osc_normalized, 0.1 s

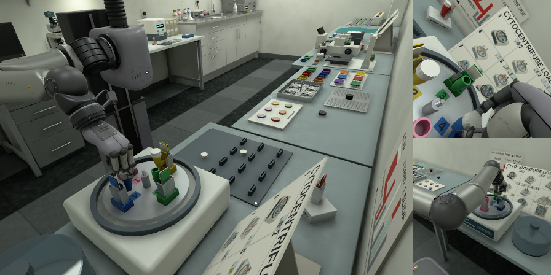R 479 -369 179, 1 -3 -100, 100 1 1, 11, tips 13 22 105, 13 53 106, 5 38 54, -8 35 48. Base. Camera 855 -568 489, -52 67 -52, 81 59 -5

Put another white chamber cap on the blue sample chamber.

[0.000, 0.000, 0.000, 0.000, 0.000, 0.000, 1.00, -0.005, -0.030, 0.007, -0.004, 0.030, 0.012, 0.000, 0.000, 0.000, 0.000, 0.000, 0.000, 0.000, 0.000, 0.000]
